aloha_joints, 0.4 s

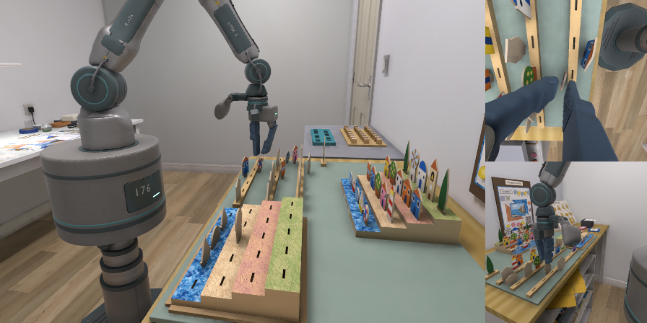R joints -32 30 119 0 31 -59, 427 244 80, 0 0 -100, -100 -1 0, 14. Torso joints 170. Base. Camera 822 -616 335, -45 85 -29, 89 46 -3
[-0.550, 0.516, 2.080, 0.005, 0.542, -1.033, 0.16, 0.170, 0.000, 0.000, 0.000]

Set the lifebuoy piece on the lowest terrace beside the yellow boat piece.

[-0.548, 0.587, 2.079, 0.006, 0.474, -1.027, 0.16, 0.170, 0.000, 0.000, 0.000]
